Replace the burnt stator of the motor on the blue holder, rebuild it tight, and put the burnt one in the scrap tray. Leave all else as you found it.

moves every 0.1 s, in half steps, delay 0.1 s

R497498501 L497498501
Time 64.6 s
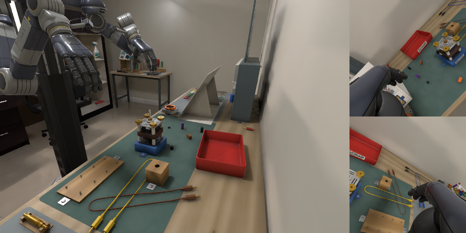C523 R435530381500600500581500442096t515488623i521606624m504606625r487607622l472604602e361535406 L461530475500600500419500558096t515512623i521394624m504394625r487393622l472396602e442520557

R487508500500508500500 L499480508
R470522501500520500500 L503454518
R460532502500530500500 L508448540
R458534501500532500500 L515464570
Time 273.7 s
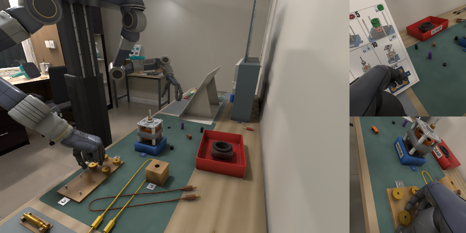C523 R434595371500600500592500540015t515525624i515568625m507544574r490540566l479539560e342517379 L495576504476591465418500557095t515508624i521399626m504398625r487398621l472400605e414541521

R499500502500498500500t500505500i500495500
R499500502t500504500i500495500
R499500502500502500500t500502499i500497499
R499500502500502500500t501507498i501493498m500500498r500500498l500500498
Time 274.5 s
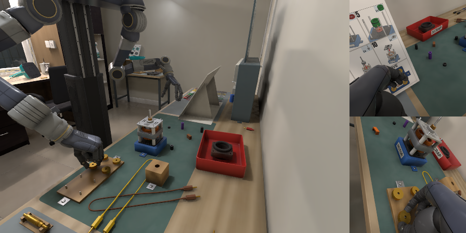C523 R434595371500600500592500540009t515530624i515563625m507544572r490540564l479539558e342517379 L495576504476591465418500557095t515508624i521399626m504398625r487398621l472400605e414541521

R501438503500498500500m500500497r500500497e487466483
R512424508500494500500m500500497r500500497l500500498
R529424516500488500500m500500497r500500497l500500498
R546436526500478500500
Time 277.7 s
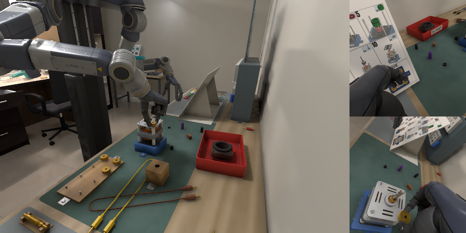C523 R482567396500600500570500571009t515530624i515563625m507545563r490542556l478542551e394507355 L495576505476591465418500557095t515508624i521399626m504398625r487398621l472400605e414541521

R498500499500570500500
R499500502500544500500
hold
hold
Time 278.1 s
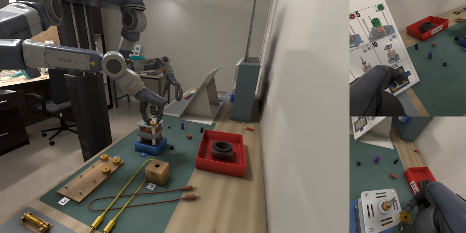C523 R482567396500600500592500538009t515530624i515563625m507545563r490542556l478542551e388507355 L495576505476591465418500557095t515508624i521399626m504398625r487398621l472400605e414541521

R498500499500500500500
hold
Rt502510497i502490497r500501500
Rt500504499i500496499
R499500502t500499500i500501500r500499500
R509498505t500498500i500502500r500499500
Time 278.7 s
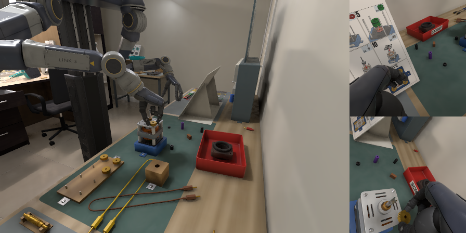C523 R482567396500600500593500538010t515530624i515564625m507545563r490543556l478542551e387507355 L495576504476591465418500557095t515508624i521399626m504398625r487398621l472400605e414541521

R519498512t500497500i500503500
R519498527t500497500i500504500
R516498537t501496499i500509500m500499505r500500503l500498504
R522498535t503499499m499499506r500499504l500499503e530502504
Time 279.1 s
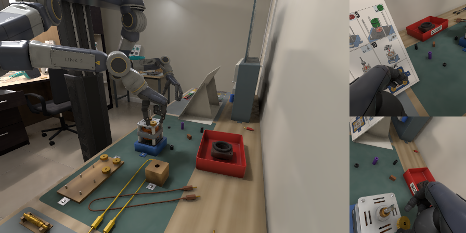C523 R485567399499600500593501538025t512517625i515568625m507545563r490542556l478542551e391508355 L494576504476591465418500557095t515508624i521399626m504398625r487398621l472400605e414541521

R532498523t503503499m499500506r500499507l501498506
R537498503t501506499m500500506l501499504
R532498485t498508499m500499505r500500504l501499504
R517498468t495507499r500500502
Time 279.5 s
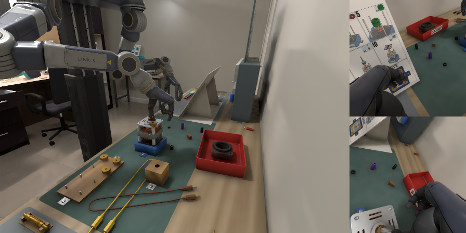C523 R491567402499600500593501538028t521516624i515575625m506544572r490540564l479539557e398508357 L495576505476590465418500557095t515508624i521399626m504398625r487398621l472400605e414541521

R498498460t493504500r500500502
R479500466t493500501m500500501l500500501
R466500481t496496501
R461500502t498494501e468498496
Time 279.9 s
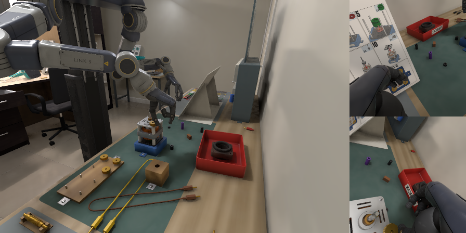C523 R491567395500600500593500538019t513525624i515575625m506543574r490540566l479539559e396507356 L495576504476590465418500557095t515508624i521399626m504398625r487398621l472400605e414541521

R466500521t500493501e478498497
R481498534t503493501
R499498542t506496501
R517498537t508500501
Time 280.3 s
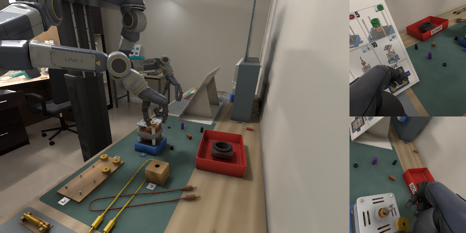C523 R485567399500600500593500538029t509515624i515575625m506543574r490540566l479539560e391507355 L494576504476591465418500557095t515508624i521399626m504398625r487398621l472400605e414541521

R532498525t507504500
R537498503t505508500
R535498484t501509499
R519498468t497509499
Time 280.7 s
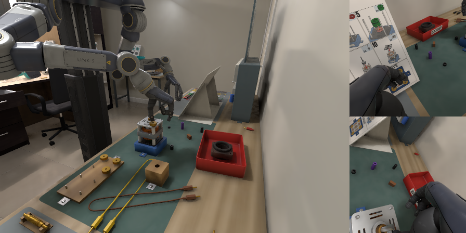C523 R491567402499600500593501538029t522515625i515575625m506543574r490540566l479539560e397508357 L495576505476591465418500557095t515508624i521399626m504398625r487398621l472400605e414541521

R500500460t493506499
R482500465t491501500e475490492
R468500477t492495501
R461500498t494490501
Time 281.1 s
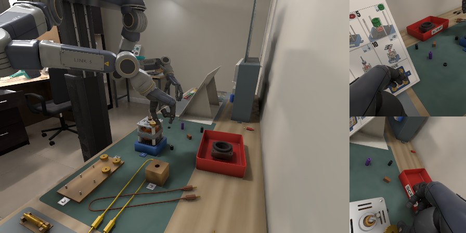C523 R490567395500600500593500538014t514530623i515575625m506543574r490540566l479539560e394507355 L495576504476590465418500557095t515508624i521399626m504398625r487398621l472400605e414541521

R462500519t498488502
R478500535t502488502
R497500543t506492501
R520500536t507498500
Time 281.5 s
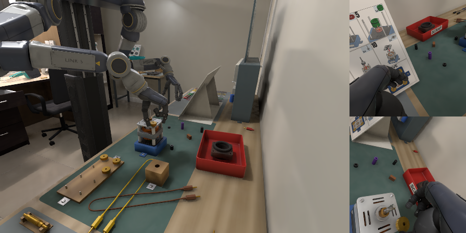C523 R485568399500600500593500538029t510515625i515575625m506543574r490540566l479539560e391508356 L494576504476591465418500557095t515508624i521399626m504398625r487398621l472400605e414541521

R533498521t506502500
R536498499t503505500
R531498483t500508500
R517498468t496509500
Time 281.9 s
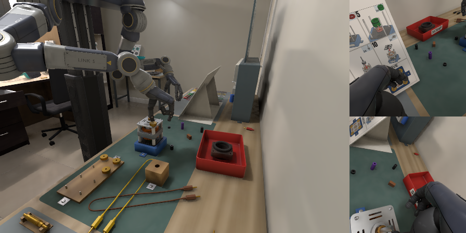C523 R491568402499600501593500538032t522512625i515575625m506543574r490540566l479539560e398509357 L495576505476591465418500557095t515508624i521399626m504398625r487398621l472400605e414541521

R499500458t492507499e488488492
R481500462t490502500e473490491
R466502476t491496500e464496495
R458500499t494491501e465500497
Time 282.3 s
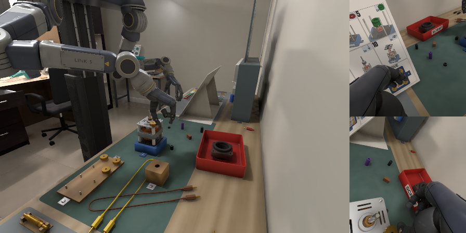C523 R490567395500600500593500538016t513528623i515575625m506543574r490540566l479539560e394507356 L495576504476590465418500557095t515508624i521399626m504398625r487398621l472400605e414541521

R462500519t498489501
R479500533t503490501
R495500541t506493501
R516500537t508498501
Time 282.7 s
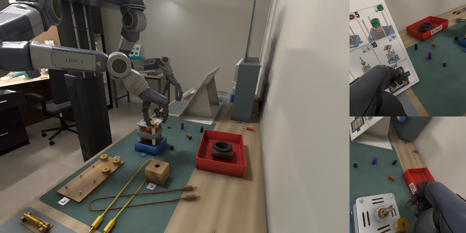C523 R485568400500600500593500538032t508512624i515575625m506543574r490540566l479539560e392508356 L494576504476591465418500557095t515508624i521399626m504398625r487398621l472400605e414541521

R530500524t508503501
R535498501t506508501
R533498483t502511500
R519498468t498511499
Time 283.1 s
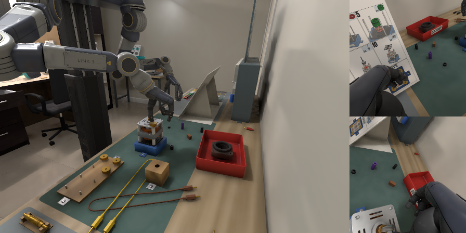C523 R491568402499600500593500538032t522512625i515575625m506543574r490540566l479539560e397509357 L495576505476591465418500557095t515508624i521399626m504398625r487398621l472400605e414541521

R501500458t493509499e490488493
R481500462t490503500
R466500476t491497500
R459500497t493492501
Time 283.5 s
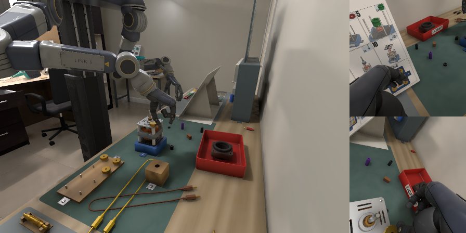C523 R490568395500600500593500538014t514530623i515575625m506543574r490540566l479539560e394508356 L495576504476590465418500557095t515508624i521399626m504398625r487398621l472400605e414541521

R462500519t498489501
R476502534t502488502
R495502542t507490502
R515500538t510497501
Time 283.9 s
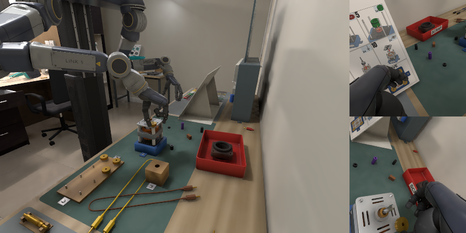C523 R485568399500600500593500538029t507515624i515575625m506543574r490540566l479539560e391508356 L494576504476591465418500557095t515508624i521399626m504398625r487398621l472400605e414541521

R527498528t509503500
R509498518t506507500e515498501
R482498509t502509500
R465498485t499505500
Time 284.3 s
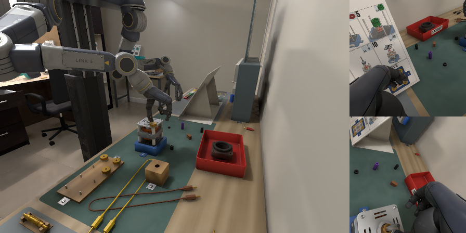C523 R488568404500600500593500538029t517515625i515575625m506543574r490540566l479539560e396510357 L495576505476590465418500557095t515508624i521399626m504398625r487398621l472400605e414541521

R466498464t498503500
R479496462
R492496472
R499498485t499500500
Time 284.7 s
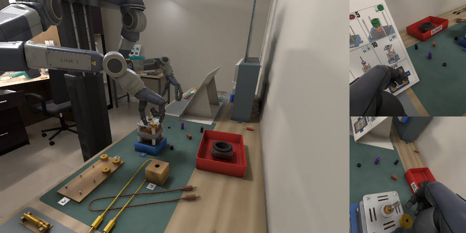C523 R482567397500600500593500538025t516519625i515575625m506543574r490540566l479539560e388508356 L494576504476591465418500557095t515508624i521399626m504398625r487398621l472400605e414541521

hold
hold
hold
hold
hold
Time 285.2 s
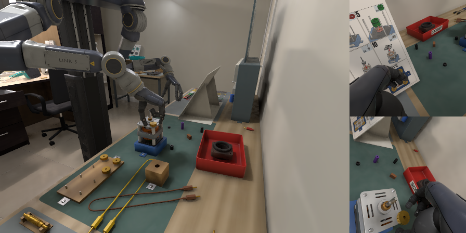C523 R482567396500600500593500538025t515519625i515575625m506543574r490540566l479539560e387508356 L495576504476591465418500557095t515508624i521399626m504398625r487398621l472400605e414541521

R510500507
R518502514
R517502525e527502502
R511502531e525502502
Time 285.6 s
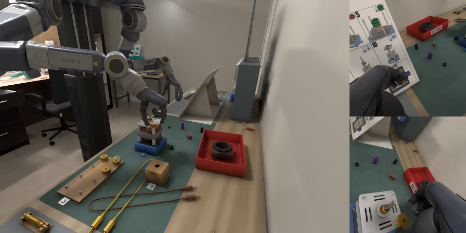C523 R484568397500600500592500538025t515519625i515575625m506543574r490540566l479539560e390508356 L495576504476591465418500557095t515508624i521399626m504398625r487398621l472400605e414541521

R519500531
R531498522t502507499
R535498503t501509499
R535498484t498510499
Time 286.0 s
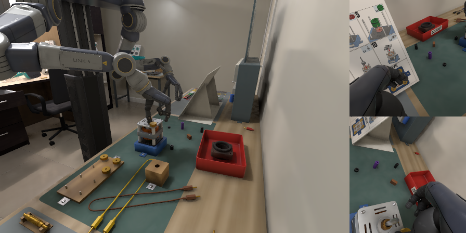C523 R488568403500600500593500538031t517513625i515575625m506543574r490540566l479539560e396509357 L494576504476591465418500557095t515508624i521399626m504398625r487398621l472400605e414541521

R529498469t495507499
R519496462t492506499
R491498461t497500500
R466498464t500497501e459494491
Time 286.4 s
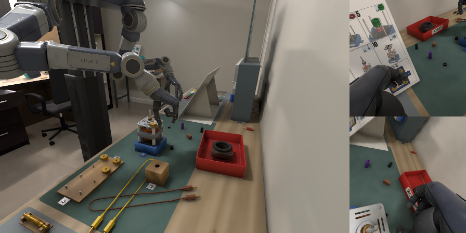C523 R495568398500600500593500538021t515523624i515575625m506543574r490540566l479539560e400508357 L495576504476591465418500557095t515508624i521399626m504398625r487398621l472400605e414541521

R449498488t501496501e450496492
R446498510e453500497
R458498518
R474496515
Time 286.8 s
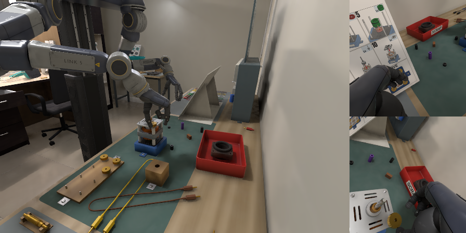C523 R486568394500600500593500538024t515520625i515575625m506543574r490540566l479539560e390507355 L495576504476591465418500557095t515508624i521399626m504398625r487398621l472400605e414541521

R489498509
hold
hold
hold
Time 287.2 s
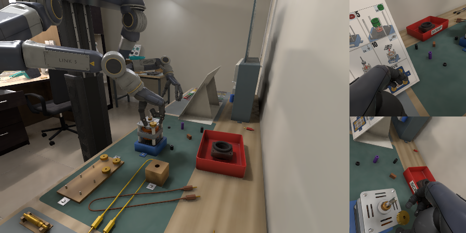C523 R482567396500600500593500538025t515519625i515575625m506543574r490540566l479539560e387508356 L495576504476591465418500557095t515508624i521399626m504398625r487398621l472400605e414541521

R497498501500468500500t500505500i500496500
R497500501500436500500t500506500i500495500
R500498500500422500500t500506500i500495500
R501498503500418500500t500505500i500495500
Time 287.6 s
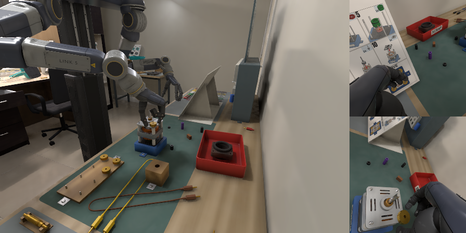C523 R482568396500600500577501564018t515524625i515571626m506543574r490540566l479539560e392505355 L495576504476591465418500557095t515508624i521399626m504398625r487398621l472400605e414541521

R501500503501442498500t500505500i500495500
R499504504501476498500t500505500i500495500
Rt500500499i500495500
R497500503500502500500i500494500
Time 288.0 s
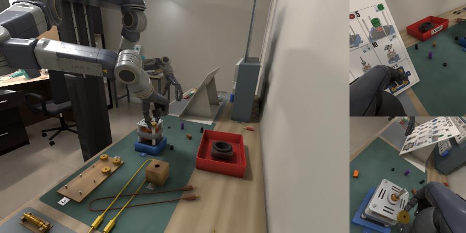C523 R482568396500600500551500586012t515528625i516566626m506543574r490540566l479539560e397506356 L495576504476591465418500557095t515508624i521399626m504398625r487398621l472400605e414541521

Rt500505499i500497499
R498500499500500500500t501511498i501494498m500500498r500500498l500500498
R498500499t501510498m500500497r500500497l501500497
R499500502500502500500t501507499i501495499m500500497r500500497
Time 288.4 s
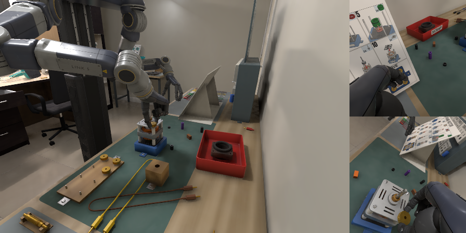C523 R482568396500600500552500586011t515528624i515564626m506543574r490540566l478539559e397506356 L495576504476591465418500557095t515508624i521399626m504398625r487398621l472400605e414541521

R499500502500530500500m500500497r500500497l501501497
R497500501498566499500m500500497r500500497e458492493
R497500501500582500500t501508498i500494498m500500497e449512502
R497500503500582500500t501508498i500493498m500500497r500501498l500501498e450556526
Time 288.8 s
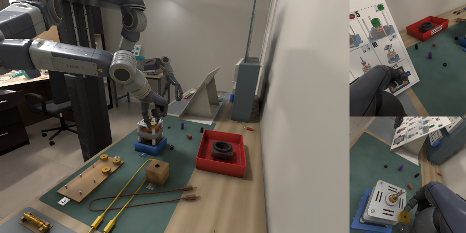C523 R482568396500600499571501571010t515529625i516564626m506544570r490540561l479540555e393506355 L495576504476591465418500557095t515508624i521399626m504398625r487398621l472400605e414541521

R499500502500584500500t502508498i500492498m500500497r500501498e462574540
R500498500500588500500t504509498i501491498m500500497r500501497l500501498
R500498500500590500500t505511497i501490497m500500497l500501498
R500498500498590499500i501489497m500501498r500501498
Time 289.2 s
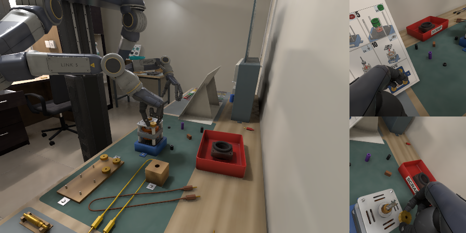C523 R482568396500600500599500516009t512530624i515564625m507544566r490541559l479541553e384519362 L495576504476591465418500557095t515508624i521399626m504398625r487398621l472400605e414541521

R500498500498592499500m500501498l500501499
R498498499497594501500t507512497i501490497r500501499e548560566
R496498499497576501500r499501499l500500499
R496500499497540501500
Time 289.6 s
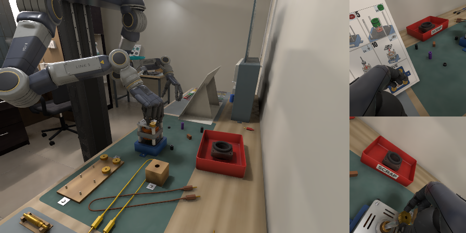C523 R482568396500600500583500444009t512530624i516563625m507545563r490542557l478542551e391536379 L495576504476591465418500557095t515508624i521399626m504398625r487398621l472400605e414541521

hold
hold
R496498501500502500500t507510498i501492498
R497498501500498500500t502504499i500497499
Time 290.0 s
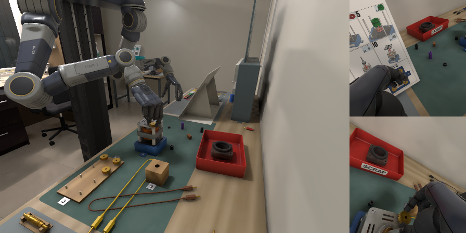C523 R482568396500600500577499436009t512530624i516563625m507545563r489543556l478542551e393536380 L495576505476591465418500557095t515508624i521399626m504398625r487398621l472400605e414541521

R497500501499470502500t500499500i500501500
R498500499499442502500t500498500i500502500e465470459
R496498499500430500500t500497500i500503500
R497498501503428499500t500496500i500504500
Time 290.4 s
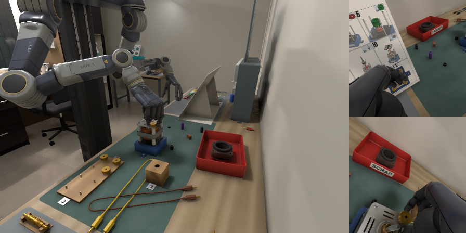C523 R482568396500600499589500454012t512528624i516565625m507545563r489543556l478542551e389533376 L495576505476590465418500557095t515508624i521399626m504398625r487398621l472400605e414541521

R497500501502426501500t501495500i499505500m500499505r500500503l500499501
R497500501500432500500t502496500m500500506r500500504l501498505e491434443
R499498502501458498500t502498500m500500506r500499503l501499504
Rm500500506r500498506l501498504
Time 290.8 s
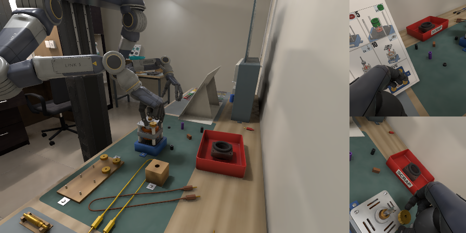C523 R482568396499600499600501505019t513523624i515570625m507544567r490543559l478540553e384521364 L495576504476591465418500557095t515508624i521399626m504398625r487398621l472400605e414541521

Rt501500500m500499504l501498503
R497498501t501500500m500499503r500500502l501499503
Rm500500502r500500502
Rl500500501
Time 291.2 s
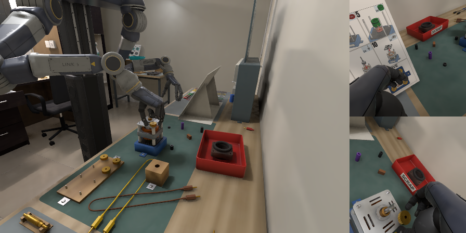C523 R482568396500600500599500511019t514523624i515571626m507543573r490541564l479538558e384520363 L495576504476591465418500557095t515508624i521399626m504398625r487398621l472400605e414541521

Rt501505500i500495500r500499502l500501502
hold
Rt500504500i500494500
R499498502500498500500t500504500i500494500
Ri500494500
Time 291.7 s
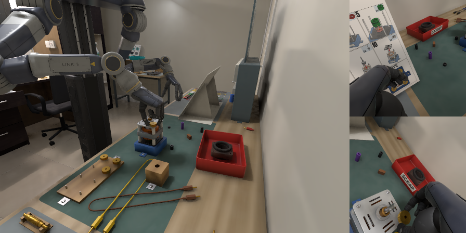C523 R482568396500600500599500511013t515527624i515566626m507543574r490540566l479539560e384519363 L495576504476591465418500557095t515508624i521399626m504398625r487398621l472400605e414541521

R497500501500500500500t500501500i500497499
R497500501t501509498i502490497m500500499r500500499l500500499
Rt501518494i503481493m500500497r500500497l500500497
Rt502524492i504476491l501500497
Rm500500497r500500497
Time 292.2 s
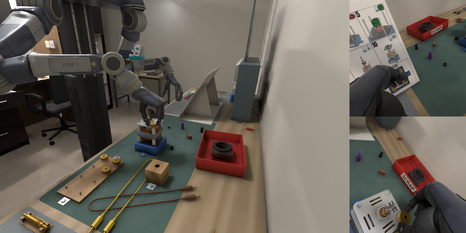C523 R482568396500600500599500512009t515529624i515563625m507544572r490540564l478539558e384519362 L495576504476591465418500557095t515508624i521399626m504398625r487398621l472400605e414541521

R498498499500518500500t503523492i504476491m500500497r500500497l501501498
R498500499500546500500m500500497l501500498
R498498499500566500500m500500497r500500497l500500498
R497498497497572501500m500500497l500500498
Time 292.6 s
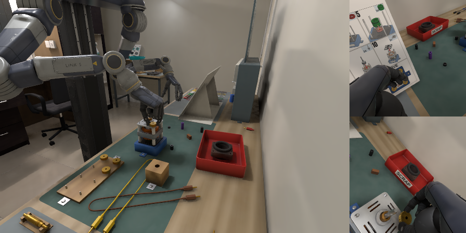C523 R482568397500600501600500490008t514530624i515562625m507544569r490540561l479540555e384524366 L495576505476591465418500557095t515508624i521399626m504398625r487398621l472400605e414541521

R497500495497574501500m500500497r500501497l500500498
R496498499500572500500e543538548
R496498499500556500500t506523492m500500497r500501498l500501498
R496500501498528499500
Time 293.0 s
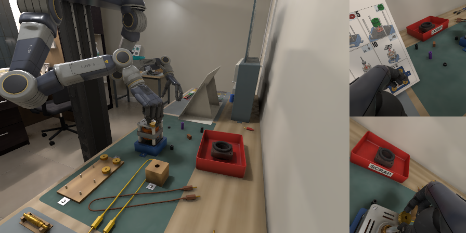C523 R483568396500600501581500441008t510530624i515562625m507544565r490541558l479540553e390535377 L495576505476591465418500557095t515508624i521399626m504398625r487398621l472400605e414541521

hold
Rt510523492m499501499r500501499l500501499
hold
R496498499500500500500
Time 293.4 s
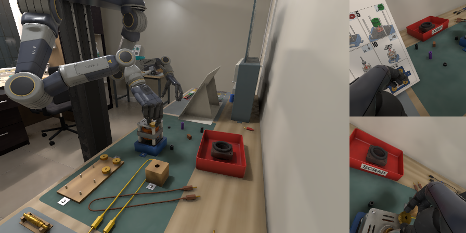C523 R483568396501600500576499435008t510530624i515562625m506545563r490541557l478541551e393536380 L495576505476590465418500557095t515508624i521399626m504398625r487398621l472400605e414541521

Rt511523492r500501499
hold
hold
hold
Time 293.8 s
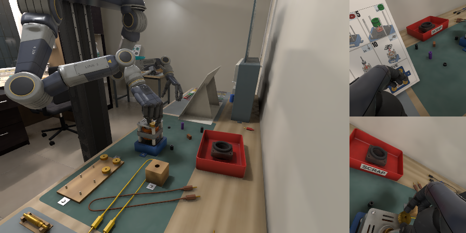C523 R483568396501600500576499435008t511530624i515562625m506545563r490542556l478542551e393536380 L495576505476590465418500557095t515508624i521399626m504398625r487398621l472400605e414541521

hold
Rt511524491i504478491r499501500
hold
Rt508517495i502484495
Rt502505499i500495499r501500500
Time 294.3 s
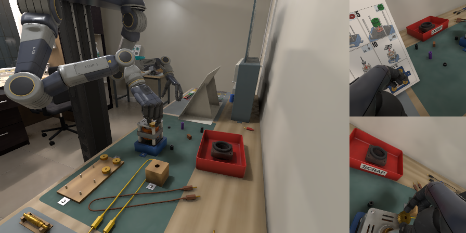C523 R482568396501600500576499435008t513530624i516562625m506545563r490543556l478542551e392536380 L495576504476591465418500557095t515508624i521399626m504398625r487398621l472400605e414541521

R497500501499500502500t499499500i499501500r501499500
Rt500498500i500502500
R497496501t500497500i499503500
R497478501t501496500i500504500m500500501
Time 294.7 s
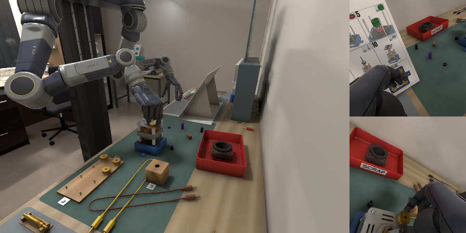C523 R482568396500600499576500436012t512528624i515565626m506545563r491542556l478542551e393536380 L495576505476590465418500557095t515508624i521399626m504398625r487398621l472400605e414541521

R490462497502496501500t502495500i500506499m500500502r500499502l500499501
R470470476500482500500m500499507r500498506l501498505
R447486456500468500500t502498501i500502500m500500506l500499504e411482476
R430500444500462500500m500500506l500499503e382472475
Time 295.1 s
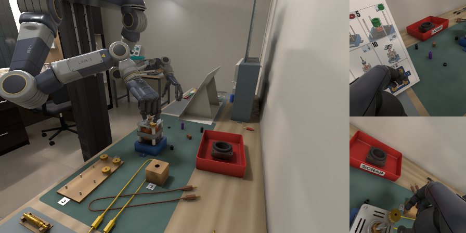C523 R478563393500600500582500443019t513523624i515571625m506544567r491540560l478540554e390535378 L495576505476590465418500557095t515508624i521399626m504398625r487398621l472400605e414541521

R427510441500462500500t501500500m500500502r499500502l500499504e378460482
R441518454502462501500m500500502r499500502l501499504e398454484
R457526465502462501500m500500502r500500502e424452482
R460538468500462500500r500500502e435448481
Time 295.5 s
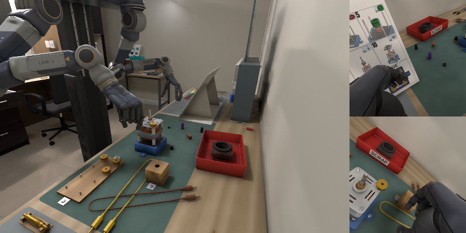C523 R465565381500600500595500469020t514523624i515571626m506544571r490540563l479539559e366527373 L494576504476591465418500557095t515508624i521399626m504398625r487398621l472400605e414541521

R455546464500460500500m500500502r500500502e442440479
R452548461500460500500e453432476
R452546461500462500500m500500502
R455544464500462500500
